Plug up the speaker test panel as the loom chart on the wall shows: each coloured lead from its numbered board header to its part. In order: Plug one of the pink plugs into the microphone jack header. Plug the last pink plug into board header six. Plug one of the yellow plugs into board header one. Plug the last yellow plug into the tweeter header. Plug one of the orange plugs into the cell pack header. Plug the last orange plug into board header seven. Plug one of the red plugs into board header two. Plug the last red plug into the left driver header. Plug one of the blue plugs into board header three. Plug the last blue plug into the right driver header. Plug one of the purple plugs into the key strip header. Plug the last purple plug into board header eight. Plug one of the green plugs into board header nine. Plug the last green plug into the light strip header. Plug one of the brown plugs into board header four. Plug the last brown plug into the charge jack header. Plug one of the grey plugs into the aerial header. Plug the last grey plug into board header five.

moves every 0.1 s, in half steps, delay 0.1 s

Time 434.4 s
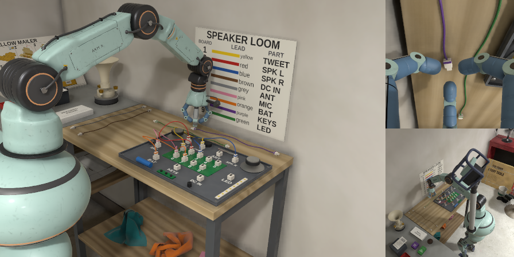C522 R504639605494600505413497452025t500480631i516510632m481511631e458533546

Rt500505498i493496496m507496496
Rt500498502i504502502m499500502
Rt500498502
R502502499500500500500m497502503
R503512500500498500500
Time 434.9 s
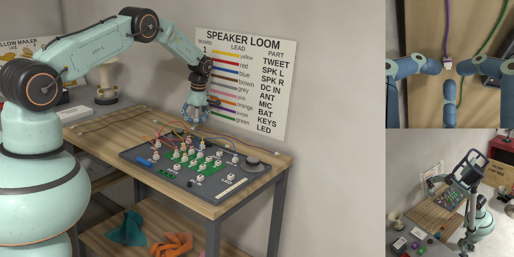C522 R504640605493600504414496449023t500480632i517510632m483510632e458534546

R501524502500496500500
R501528502
R501526502
R500516500
R500508500
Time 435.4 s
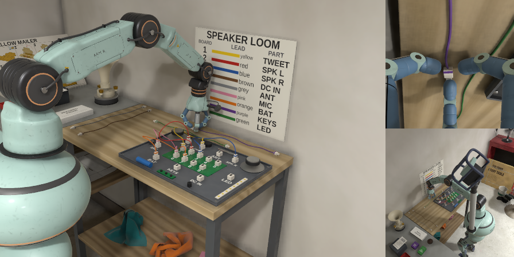C522 R504646605493600504415496447025t500479633i518510632m483510632e459539547

hold
hold
R502504499
hold
hold
Rm500499501
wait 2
Rt500505500i496498501m504498501
hold
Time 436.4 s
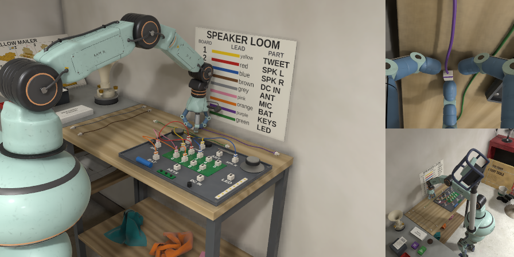C522 R504646605493600504415496447024t500480633i517510632m482510632e459539547

Rt500505500i496498500
Rt500504500i495497500m504498501
Rt500501500i495497500m504498501
Rt500499500i495497500
Rm504497500
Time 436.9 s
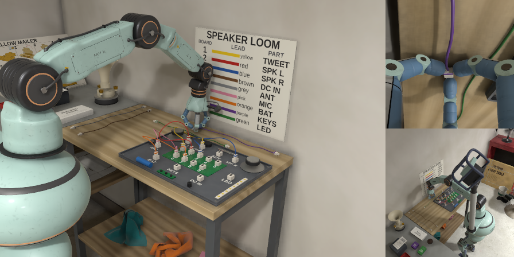C522 R504646605493600504415496447013t500484633i511506633m486508633e459539547

Ri499500499m505497500
Ri500500499
Rt500503498i496498497m502499499
Rt500505497i494496496m502498498
hold
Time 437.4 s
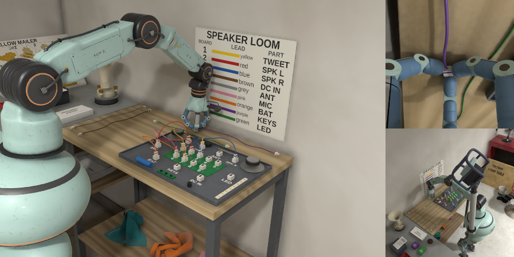C522 R504646605493600504415496447011t500484633i509506633m489507632e459539547

Rt500505497i494496496m504497497
Rt500506497i493496496m505497497
Ri493495495m506497497
hold
Rt500507497i492494494m507496496
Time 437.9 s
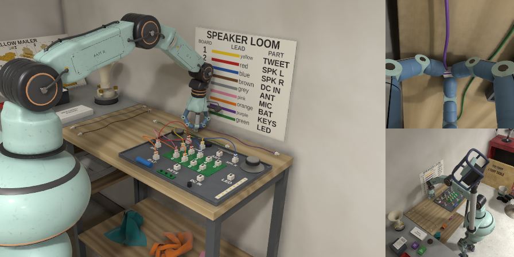C522 R504646605493600504415496447010t500484632i509506633m488507631e459539547

Rt500507496i491494493m508495495
R499502498
R499498498t500508495i489493491m509494494
R500496500
R498490501i490493492
R497484500
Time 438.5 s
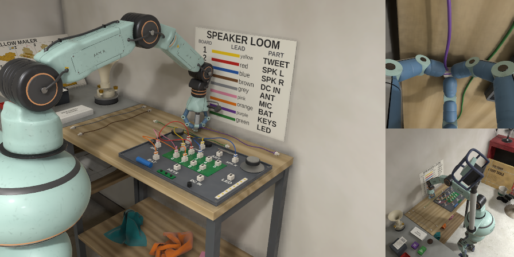C522 R504645605493600504415496447010t500485632i508506633m488507632e458538547

R497484497
hold
hold
hold
hold
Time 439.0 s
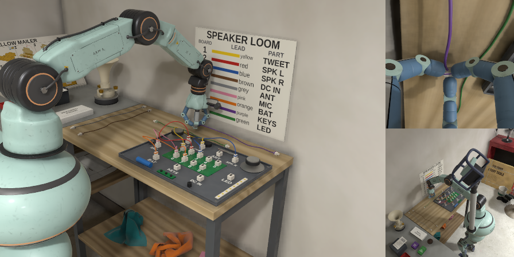C522 R504643605493600504415496447010t500485632i508506633m488507632e458536547

R497506497500508500500
R496510495500514500500
R496514495500514500500
R497514497500510500500
R499510498500506500500
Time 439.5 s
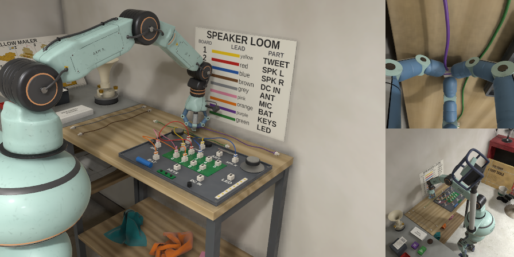C522 R503645604494600504411496455010t500485632i508506633m488507632e458536547

hold
hold
Rt500508495i489493491m510494493
Rt500505497i494495494m506496496
Rt500499499i503500498m499500499
Rt500495501i509504500m494503501
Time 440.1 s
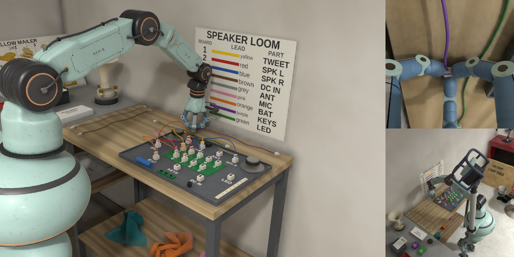C522 R503646604494600505410496457010t500485632i508506633m488507632e458536547

Rt500494501i510505500m493503501
Ri509504501m494503502
Rt500498500i504502500
Ri501500500m499501500
hold
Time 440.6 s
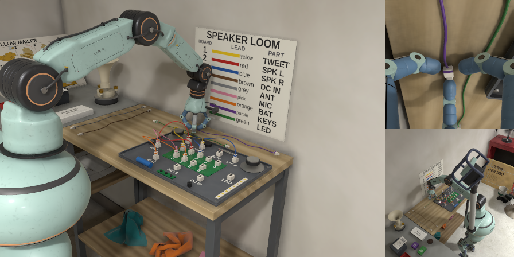C522 R503646604494600504410496457026t500479633i519511632m482510633e458537547

R500496500t500501500i499500500
R500494500
R500490500
R500488500
R504484499498492501500
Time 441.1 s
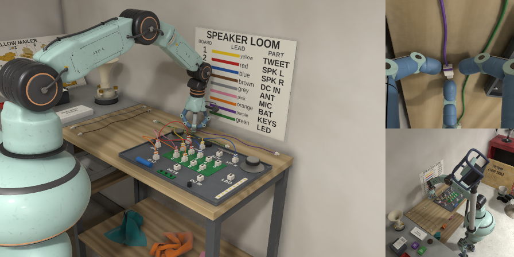C522 R503644604494600505410496457025t500480633i518510632m482511632e458535546

R509482498498486501500
R507488499
hold
hold
R500502500500498500500
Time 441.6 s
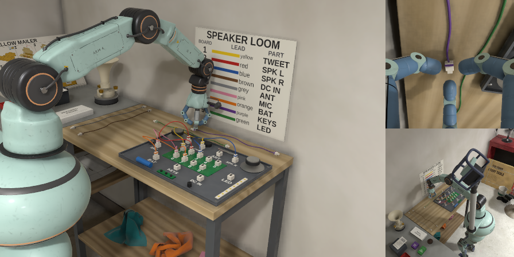C522 R504641603493600503413496451025t500480633i518510632m482511632e458535546

R498508501500490500500
R498516504502484499500
R500518503502488499500
R500518500
R500512500
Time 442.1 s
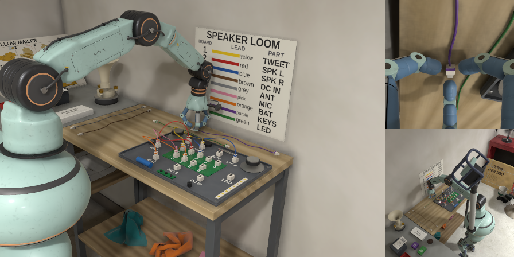C522 R504645604493600503417496444025t500480633i518510632m482511632e459538547

R500506500
R500504500
R500504500
R500504500m501500501
hold
Rm500499501
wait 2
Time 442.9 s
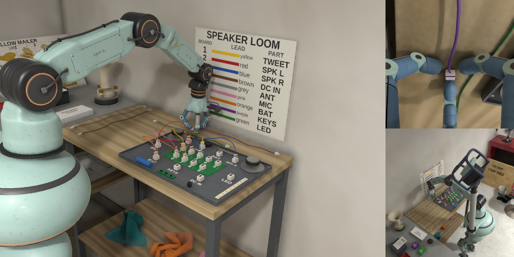C522 R504646604493600504417496444025t500480633i518510632m482510632e459538547

Rt500505500i496498500m504498501
hold
Ri496497500
Rt500504500i496497500m503498501
Rt500504500i496497500m503498501
Rt500504500i496498500
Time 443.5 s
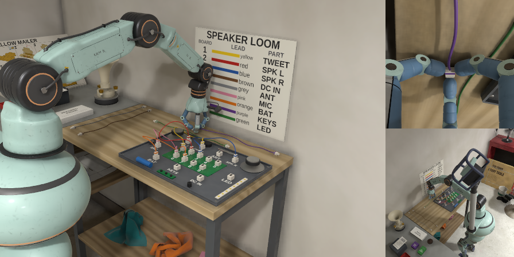C522 R504646604493600504417496444014t500486633i513507633m486508632e459538547

Rt500499500i500500499m504498501
Rm504497500
hold
Rt500502499i498499499m500499500
Rt500506496i493496496m503498497
Rt500510494i489493493m508496495
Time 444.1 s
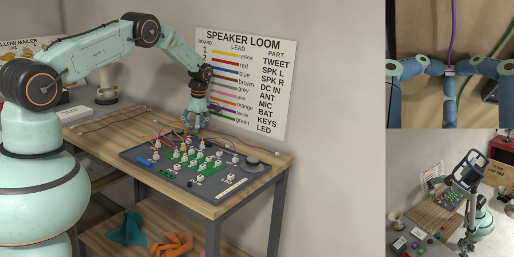C522 R504646604493600504417496444012t500485633i513507632m489506631e459538547

Rt500511492i487492490m511494492
Rt500510493i488491490m509495494
Rm508495495
Rt500509494
Rm508496496
hold
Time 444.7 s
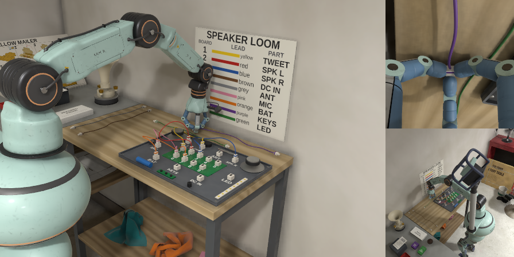C522 R504646604493600504417496444008t500488632i511507632m491505629e459538547

hold
R500486500
R500468500500502500500
R503448497500510500500t500506496i492492493m504498498
R503438495500520500500
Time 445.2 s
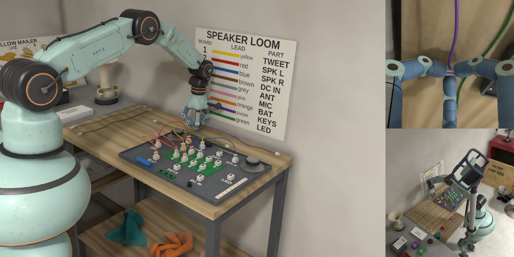C522 R504640604493600504416496446008t500487632i511507632m491505630e458534546

R506436492500538500500
R506442489497554500500
R508446491497564500500t500507495i491491492
R508448491499568498500t500508495i490490491m506498497
R509450486500566500500t500509494i489489490m507497496
